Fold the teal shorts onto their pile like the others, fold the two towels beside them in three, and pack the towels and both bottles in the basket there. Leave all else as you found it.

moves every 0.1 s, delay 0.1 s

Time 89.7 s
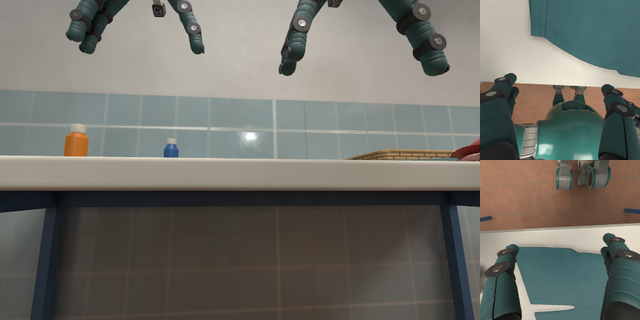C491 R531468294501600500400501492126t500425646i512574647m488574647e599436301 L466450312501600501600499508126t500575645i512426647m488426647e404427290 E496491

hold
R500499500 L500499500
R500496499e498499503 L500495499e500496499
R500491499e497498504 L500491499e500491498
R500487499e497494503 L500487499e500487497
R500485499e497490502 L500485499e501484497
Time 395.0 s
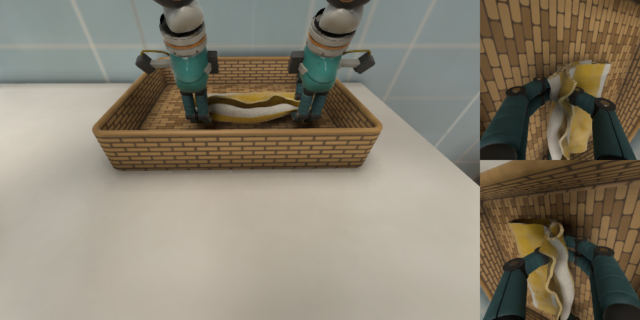C542 R529552346500593538501538407006t500487644i512510645m488510645e588480282 L478553346499593538499462593004t500510642i512490645m488488645e419483283 E500542

hold
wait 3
R500500500499500500500t500521490i500485494m500486494 L500500501499500500500t500483492i500514494m500517493
R500500500498500500500t500518491i500487495m500488495 L500500500498500500500t500485493i500513495m500515494
R499500499498500500500t500517492i500488495 L501500499498500500500t500486493i500512495m500514494
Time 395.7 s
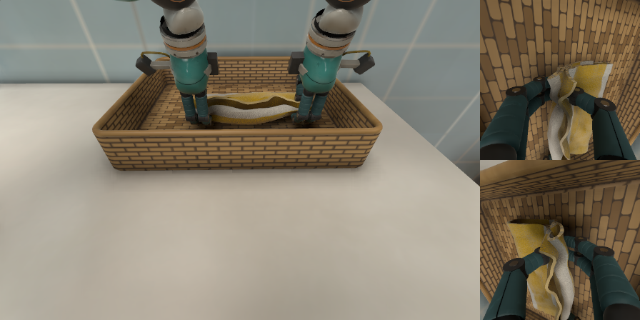C542 R529552346500593536501536407006t500487644i512511645m488510645e588480282 L478553345499593536499464593004t500510642i512490645m488488645e419483283 E500542

R500500499498500500500t500513495i500491497m500492497 L501500499498500500500t500490496i500508497m500511496
R500500499498500500500t500502499i500501500m500501500 L500500499498500500500t500501500i500499499m500501499
R500500498497500500500t500495501i500506501m500507501 L500499498497500500500t500508503i500493501m500495501
R500500497497500500500t500494501i500507501m500508501 L500500498497500500500t500510503i500492501m500494501
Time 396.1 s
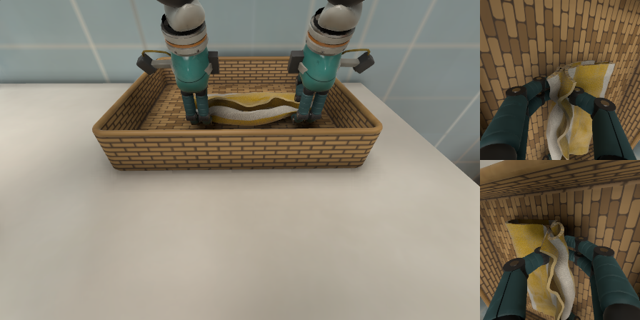C542 R529552345499594533501533406009t500486644i512513646m488512646e587480283 L478553345499594533499467594007t500511643i512488646m488487646e420483283 E500542

R500500498498500500500t500491501i500509500m500509501 L500500498498500500500t500512502i500491501m500491500
R500500498498500500500t500492501i500506500 L500500498498500500500t500508501i500495501m500495500
R500500497497500500500t500494500i500506500m500505500 L500500497497500500500t500506500i500495500m500494500
R500500497497500500500m500504500 L500500497497500500500i500496500
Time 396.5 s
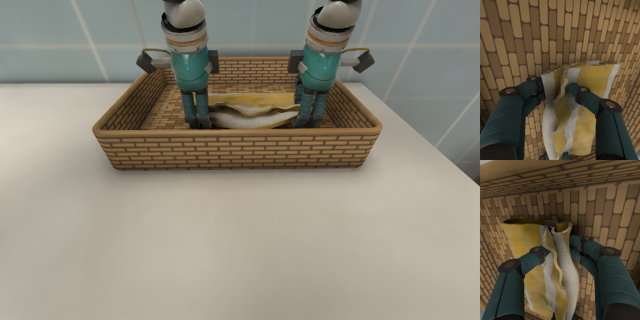C542 R529552344499595530502530405026t500478646i512521646m488521647e587480283 L478553344499595530499470595026t500522646i512480647m488480646e420483283 E500542

R500500497498500500500t500497500i500504500m500504500 L500500497498500500500t500504500i500495500m500495500
R500499497498500500500t500496500i500504500m500504500 L500500497498500500500i500496500m500496500
R500499496497500500500t500495500i500505500m500505500 L500499496497500500500t500505500i500495500m500495500
R500500496497500500500 L500499496497500500500
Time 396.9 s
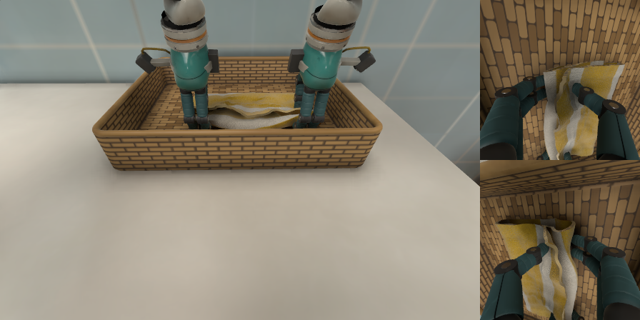C542 R529552343500596527502527404035t500473645i512526647m488525647e587479283 L478553342500596527499473596035t500527646i512475647m488475646e420483283 E500542

R500500496496500500500t500495500i500505500m500505500 L500500496496500500500t500505500i500494500m500494500
R500500496495500500500 L500500496495500500500i500496500m500496500
R500499495495500500500t500495500i500505500m500505500 L500499495495500500500t500505500i500494500m500494500
R500499494495500500500 L500499494495500500500i500496500m500497500
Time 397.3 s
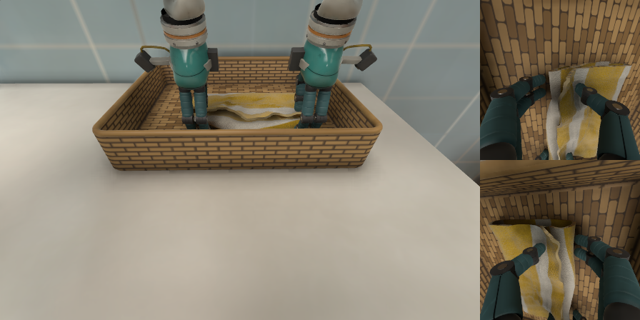C542 R529552340500598520502520402047t500467645i512531647m488531647e586479283 L478553340500598520499480598047t500532646i512469647m488469647e421482284 E500542

R500499493495500500500t500495500i500506500m500506500 L501498494495500500500t500506500i500494500m500494500
R500499494495500500500i500504500m500504500 L500498494495500500500t500504500i500496500m500496500
R500499495496500500500t500495500i500505500m500505500 L500499495496500500500t500504500i500496500m500495500
R500499496497500500500i500503500 L500500496497500500500t500503500i500497500
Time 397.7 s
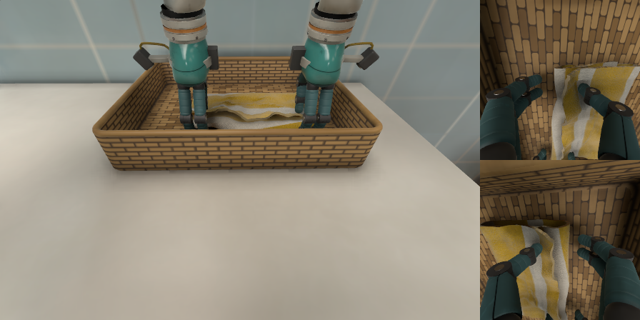C542 R529551338500599513502513401057t500463645i512537647m488536647e585479284 L478552337500599513499487599057t500538646i512463647m488463647e422482284 E500542

hold
hold
hold
R500493501 L500492501
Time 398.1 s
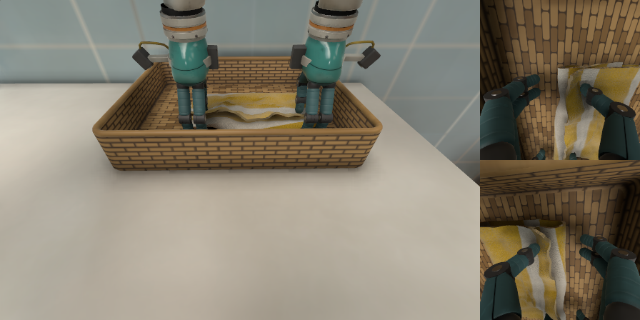C542 R529551337500599511502511401062t500460645i512539647m488539647e585479284 L479552336500599511499489599062t500540646i512461647m488461647e422482284 E500542

R500484502 L500483502
R500474502500501500500 L499474503500499500500
R500469501 L499469500
R500464498 L500463497501500500500
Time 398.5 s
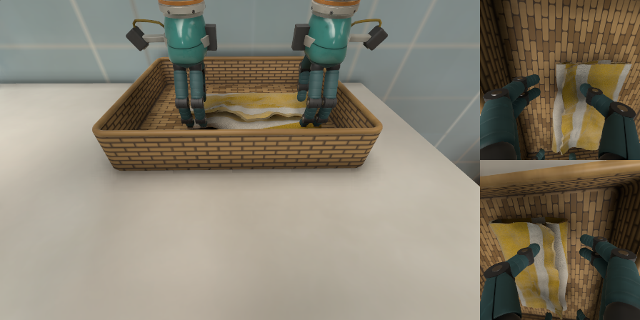C542 R529543337500599511501511401062t500460645i512539647m488539647e586476284 L478544337500599511498489599062t500540646i512461647m488461647e422479285 E500542

R500462493501500500500e508477500 L500463493502500500500
R500468489502500500500 L500469488502500500500
R500476484502500500500 L499476484502500500500
R498485478502500500500 L497485478
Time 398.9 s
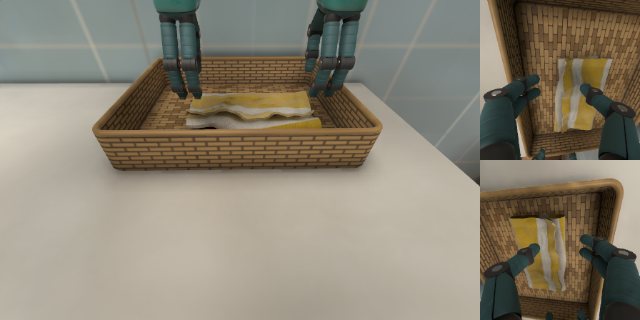C542 R529528334500599513501513401062t500460645i512539647m488539647e589467284 L478529334500599514498486599062t500540646i512461647m488461647e418471285 E500542

R496492473502500500500 L496493472501500500500
R494497466502500500500 L494498466501500500500
R494498462 L492498462501500500500
R494499462501500500500 L493499462501500500500e481496492
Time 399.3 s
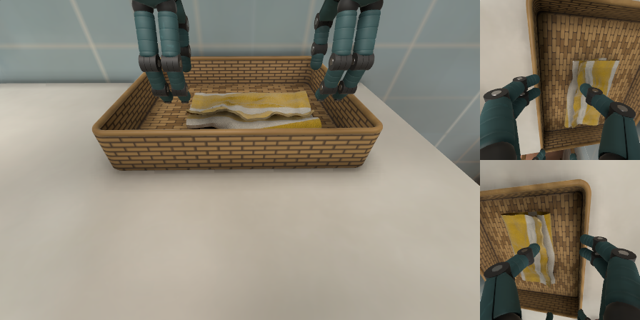C542 R527525319500599517501517401062t500460645i512539647m488539647e596465281 L476525318500599517498483599062t500540646i512461647m488461647e407469281 E500542

R495500464t500501500 L494501463t500499500
R496503465 L495503465
R496505466 L495505466
R495506466 L495507466
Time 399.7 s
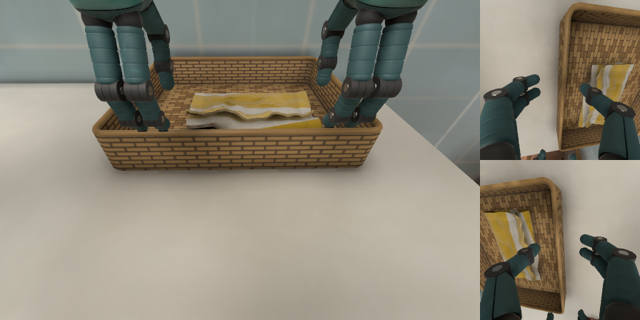C542 R526526303500598518501518402061t500460645i512539647m488539647e599465279 L474526303500598518498482598062t500540646i512461647m488461647e401469278 E500542

R496507467t500501500i500499500m500499500 L496508467t500499500i500501500m500501500
R497508472 L497507473500500501500
R498506481 L499506481
R499503490 L500504490
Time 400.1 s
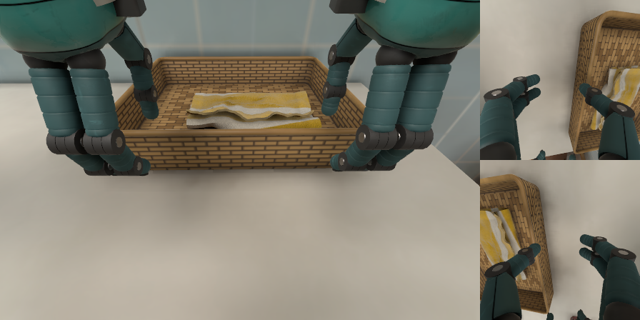C542 R525528291500598518501518402060t500461645i512538647m488538647e599468279 L473529291500598518498482598060t500539646i512462647m488462647e399471277 E500542

hold
hold
hold
hold
B499502500
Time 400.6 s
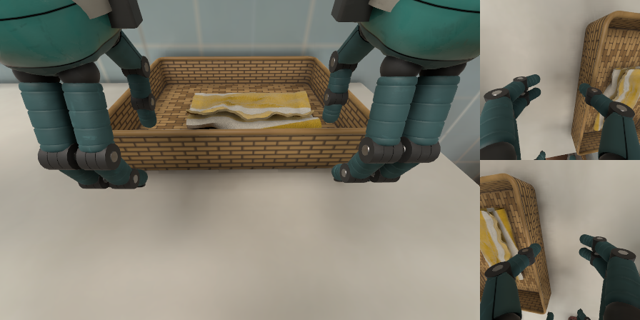C542 R525529290500598517501517402060t500461645i512538647m488538647e599468279 L473530290500598518498482598060t500539646i512462647m488462647e399471277 E500542

B498505500
R499500500 B498509500
B498511500
B497513500
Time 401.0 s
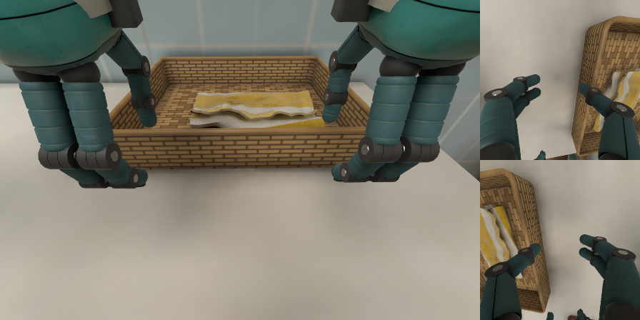C542 R525529290500598517501517402060t500461645i512538647m488538647e599468279 L473530290500598518498482598060t500539646i512462647m488462647e399471277 E500542

B496516500
B495519500
B495521500
B495523499
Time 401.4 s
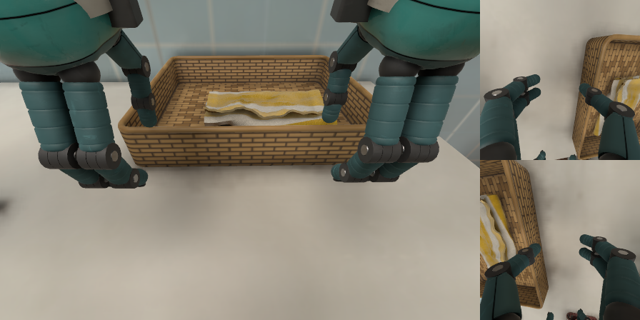C542 R525529290500598517501517402060t500461645i512538647m488538647e599468279 L473530290500598518498482598060t500539646i512462647m488462647e399471277 E500542

B494525499
B493527500
B493529500
B493531500
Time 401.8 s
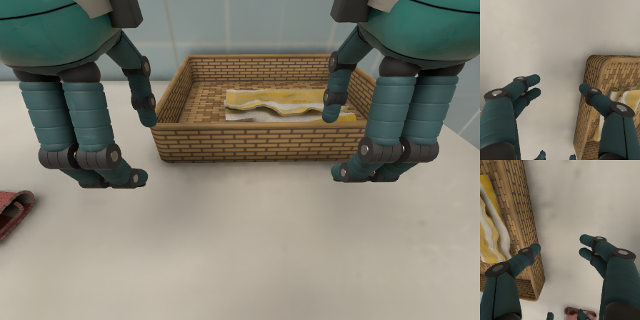C542 R525529290500599517501517401060t500461645i512538647m488538647e600468280 L473530290499598518498482598060t500539646i512462647m488462647e401471277 E500542

B492533500
B492534500
B491535499
B491536499
